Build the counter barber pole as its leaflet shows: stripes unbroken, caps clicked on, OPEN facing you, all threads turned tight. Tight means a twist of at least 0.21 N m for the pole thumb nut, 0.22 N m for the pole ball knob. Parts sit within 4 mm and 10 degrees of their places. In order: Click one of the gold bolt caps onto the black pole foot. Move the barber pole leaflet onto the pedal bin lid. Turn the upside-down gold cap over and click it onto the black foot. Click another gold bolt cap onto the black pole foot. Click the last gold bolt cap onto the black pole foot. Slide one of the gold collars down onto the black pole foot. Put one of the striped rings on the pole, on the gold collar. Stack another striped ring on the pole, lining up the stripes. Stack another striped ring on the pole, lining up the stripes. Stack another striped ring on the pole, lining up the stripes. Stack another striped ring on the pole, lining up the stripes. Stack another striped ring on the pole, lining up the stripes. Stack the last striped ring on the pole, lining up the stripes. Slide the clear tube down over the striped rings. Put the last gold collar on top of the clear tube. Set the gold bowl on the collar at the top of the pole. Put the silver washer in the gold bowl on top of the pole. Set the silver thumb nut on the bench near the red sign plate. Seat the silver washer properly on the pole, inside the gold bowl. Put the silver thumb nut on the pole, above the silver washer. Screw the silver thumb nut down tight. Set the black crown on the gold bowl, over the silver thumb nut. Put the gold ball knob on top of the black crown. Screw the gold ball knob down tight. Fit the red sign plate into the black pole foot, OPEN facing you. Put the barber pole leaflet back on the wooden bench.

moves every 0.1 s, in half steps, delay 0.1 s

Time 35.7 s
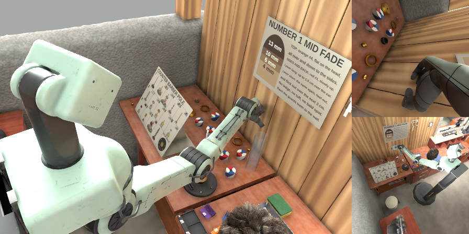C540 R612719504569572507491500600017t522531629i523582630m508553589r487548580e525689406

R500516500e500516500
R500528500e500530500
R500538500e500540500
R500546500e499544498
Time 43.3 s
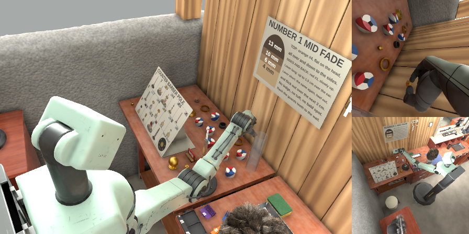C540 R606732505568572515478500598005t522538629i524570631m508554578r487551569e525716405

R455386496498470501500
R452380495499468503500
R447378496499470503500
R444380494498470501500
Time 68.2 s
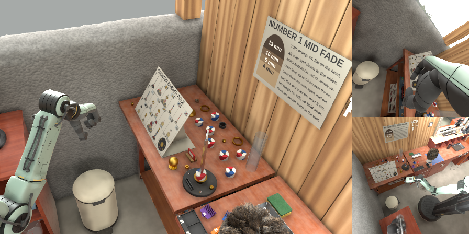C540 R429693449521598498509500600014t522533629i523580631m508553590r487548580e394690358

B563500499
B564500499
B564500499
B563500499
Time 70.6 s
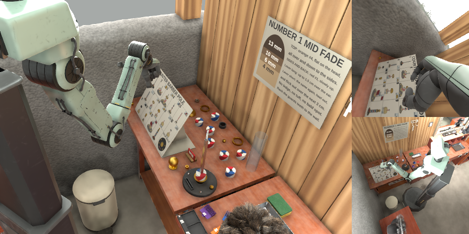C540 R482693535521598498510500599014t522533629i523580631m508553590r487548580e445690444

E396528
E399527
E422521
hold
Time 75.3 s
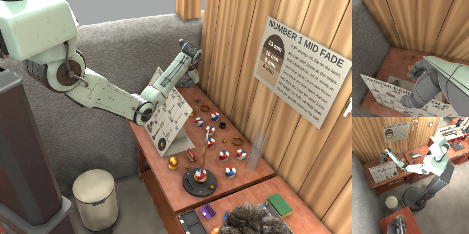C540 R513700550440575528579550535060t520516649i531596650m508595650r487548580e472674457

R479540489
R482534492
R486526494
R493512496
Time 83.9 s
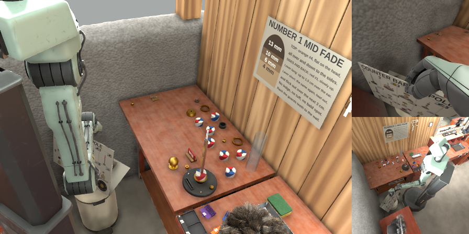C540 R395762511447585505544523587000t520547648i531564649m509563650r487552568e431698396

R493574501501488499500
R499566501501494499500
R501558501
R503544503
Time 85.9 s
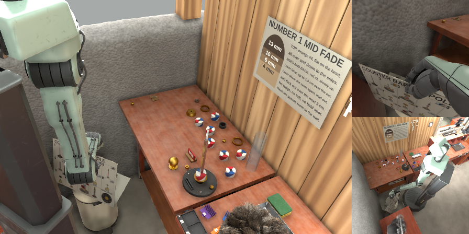C540 R393792511446584500535522591000t519547648i531564650m508563650r487552568e429699407

R500508500
R500510500
R500510500
R500510500
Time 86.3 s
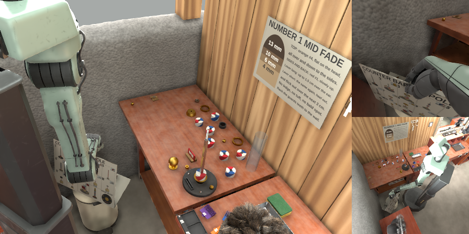C540 R393794511446584500536522591000t519547648i531564650m508563650r487552568e429699408

R500508500
R501510499
R500510500
R500510500
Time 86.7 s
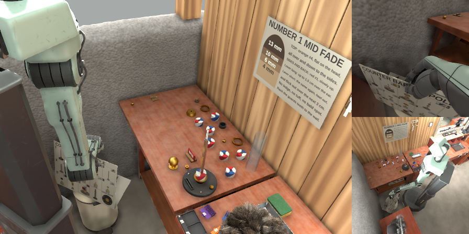C540 R392796511446584500536522591000t519547648i531564650m508563650r487552568e428699409

R500510500
R500510500
R500512500
R500514497
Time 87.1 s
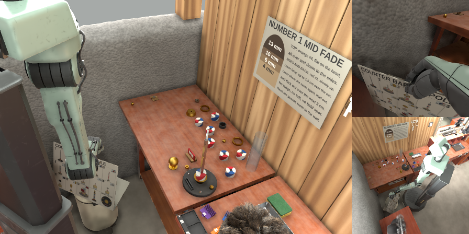C540 R392798512446584500536522591000t520547648i531564650m508563650r487552568e428699411

R500496497
hold
hold
hold
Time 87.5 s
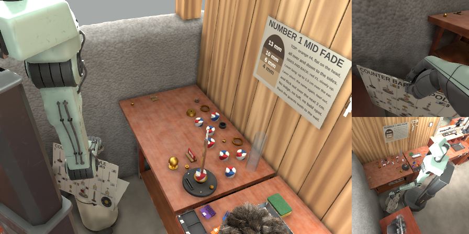C540 R392798511446584500536522591000t519547648i531564650m508563650r487552568e428699411

hold
hold
R507500510496500501500
R512502522491500503500
R515502527488500505500
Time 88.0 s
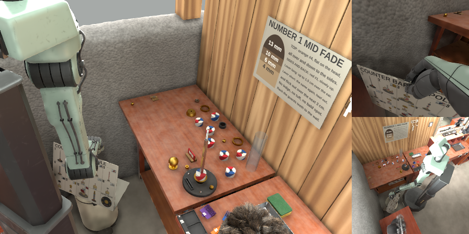C540 R393798512446584499535524590000t519547648i531564650m508563650r487552568e428699412

R515502530487500507500
R517502533487500504500
R517502533487500504500m499489494
R516504532487500504500
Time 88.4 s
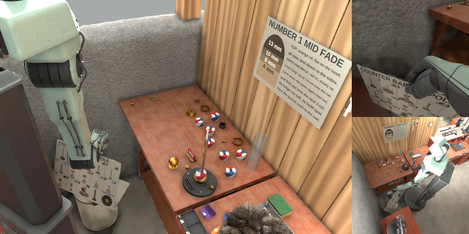C540 R396799518443582491534533588000t519547648i531564650m508563650r487552568e428697423

R515504530487500504500
R513504526488500505500
R512504522490500504500
R509506519490500501500
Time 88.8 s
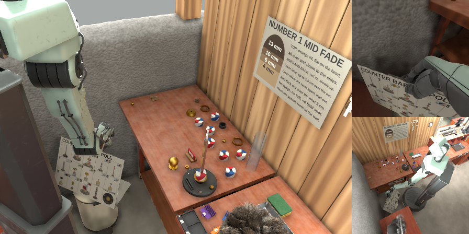C540 R399800525439578483532544584000t519547648i531564650m507563650r487552568e429693439

R509506519492500500500
R508508517493500501500
R507508513494500503500
R504506507
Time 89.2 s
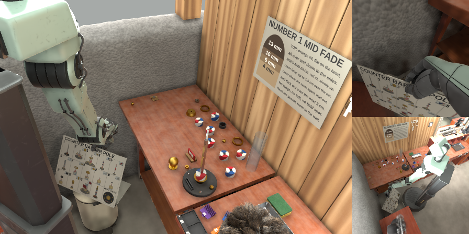C540 R401801529438576479532548581000t519547648i531564649m507562650r487552568e430689448

hold
R499504496499500499500
hold
hold
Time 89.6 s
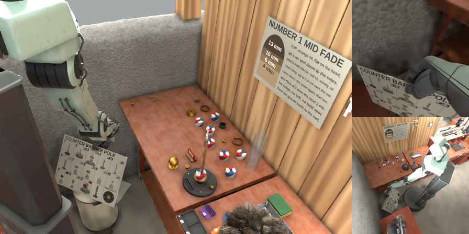C540 R401801530437575478532550581000t519547648i531564649m507562650r487552568e430688451

R500500500
hold
hold
R500500500
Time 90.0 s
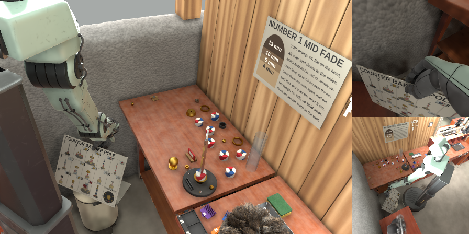C540 R401801530438575478532550581000t519547648i531564649m507563650r487552568e430688451

R500498500
hold
hold
hold
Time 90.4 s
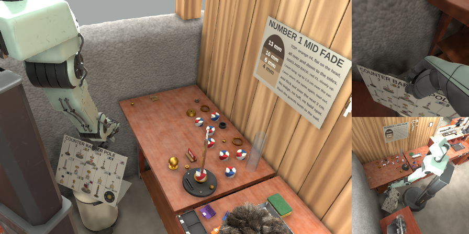C540 R401801530438575478532550581000t519545649i531565650m507563651r487552568e430688451

Rt500520492
R500500500t500510497i499497499m500495498
Rt501500500i500501500m500499500
Rt500499500m500501500
Ri500501500
Rt500500499i500501500m500501500
Rt500499500i500502500m500502500
Rt500495500i500505500m500506500r500499501
Rt500491500i500509500m500511499r500498505
Rt500490500i500511500m501512499r500499506
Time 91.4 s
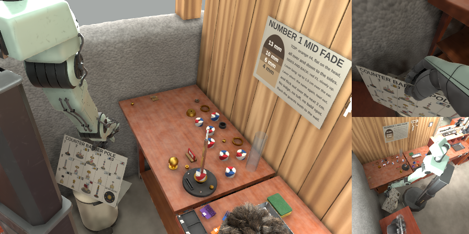C540 R401801530438575478532550581008t519541649i531569649m507568650r487551569e430688451

Rt500489500i500512501m501512500r500499507
Rt500492500m501508500r500499506
Ri500505500r500498505
Rr500499503
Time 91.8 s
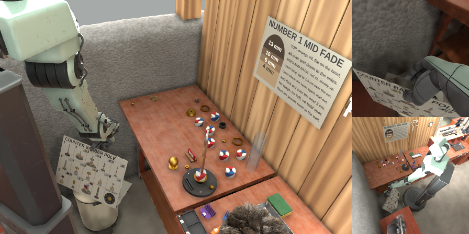C540 R401801530438575478532550581035t519528649i531582650m508583650r487549578e430688451

Rt500501500i500500499
R501494504t500497500i500503500m500503500
R504484510t501494500i500506500m500506500
R508472514t501493500i500507500m500507500
R509462519i500505500
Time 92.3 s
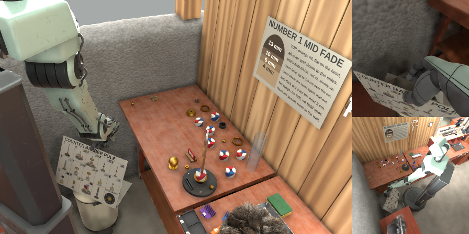C540 R402799531438575478532550581044t519524649i531587650m508587650r487548579e430689449

R509462519t500498500
R508472514
R505484509
R501492504
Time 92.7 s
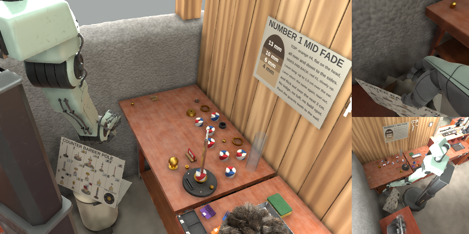C540 R404791535438575478532550581050t520521649i531591650m508591650r487548579e431690448

hold
hold
hold
hold
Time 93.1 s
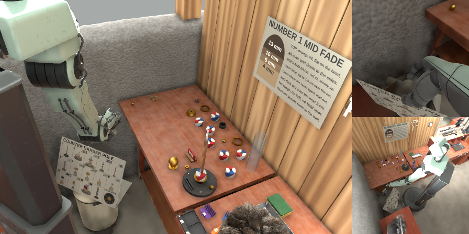C540 R404791535438575478532550581050t520521649i531591650m508591650r487548579e431690448

hold
hold
hold
hold
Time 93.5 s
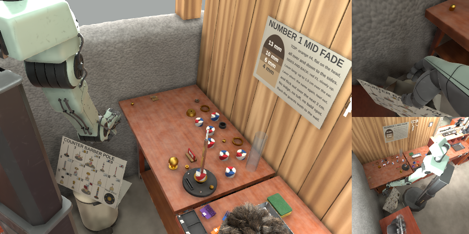C540 R404791535438575478532550581050t520521649i531591650m508591650r487548579e431690448

Rt500497501i499504502m500496499
Rt499488502i496515503m498481487
Rt500478501i494524501m498465465
Rt500474499i491526497m500470452
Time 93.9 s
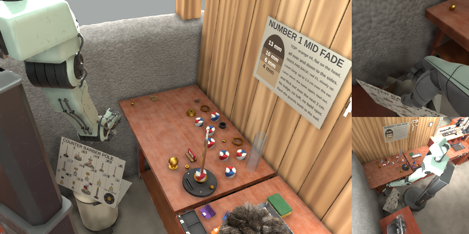C540 R404791535438575478532550581057t519513650i528602653m507576640r487548579e431690448

Rt501478497i493518496m501485459
Rt500488497i495509497m501496480
Rm501498492
Rm500500496
